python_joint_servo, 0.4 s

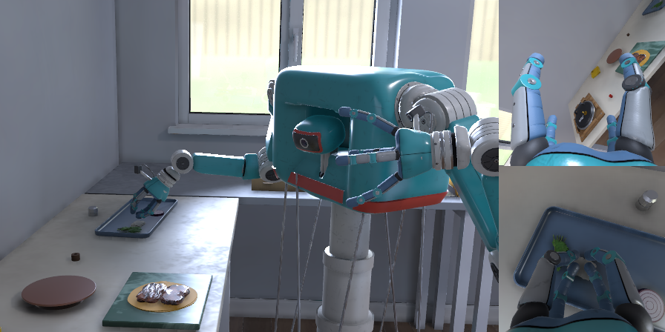R joints -18 34 24 102 40 -54 133, 354 -613 49, 64 -19 -74, -70 -53 -47, 15, tips 0 -14 123, 14 0 123, 0 14 123, -14 0 124. L joints -9 32 52 140 -72 78 -121, 303 359 396, 70 -70 -15, -71 -69 -11, 126, tips 0 73 123, 73 0 123, 0 -73 123, -73 0 123. Torso joints 525. Base. Camera 875 1075 569, -47 -86 -21, -88 48 2
right.servo_j([-0.312, 0.593, 0.427, 1.774, 0.697, -0.948, 2.319])
right.gripper.move(0.015)
right.move_thumb(0.000, -0.014, 0.123)
right.move_index(0.014, 0.000, 0.123)
right.move_middle(0.000, 0.014, 0.123)
right.move_ring(-0.014, 0.000, 0.124)
left.servo_j([-0.156, 0.567, 0.916, 2.438, -1.260, 1.355, -2.113])
left.gripper.move(0.126)
left.move_thumb(0.000, 0.073, 0.123)
left.move_index(0.073, 0.000, 0.123)
left.move_middle(0.000, -0.073, 0.123)
left.move_ring(-0.073, 0.000, 0.123)
torso.move(0.525)
base.move(0.000, 0.000, 0.000)

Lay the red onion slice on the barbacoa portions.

right.servo_j([-0.400, 0.691, 0.543, 1.871, 0.832, -1.033, 2.333])
right.move_index(0.014, 0.000, 0.124)
right.move_ring(-0.015, 0.000, 0.123)
